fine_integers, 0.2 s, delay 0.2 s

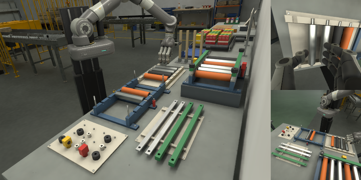R 198 571 97, 13 -23 -96, 49 -83 26, 45, tips 0 -36 176, 30 33 178, 0 33 178, -30 33 178. Base. Camera 1299 -231 538, -81 38 -45, 46 89 -8
19841,57148,9653,27789,7566,933,4545,0,-3565,17586,3034,3344,17833,0,3309,17813,-3034,3332,17818,0,0,0

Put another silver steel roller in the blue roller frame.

19717,57313,8805,27878,7591,929,4566,0,-3520,17578,3034,3317,17827,0,3231,17804,-3034,3376,17812,1,2,0
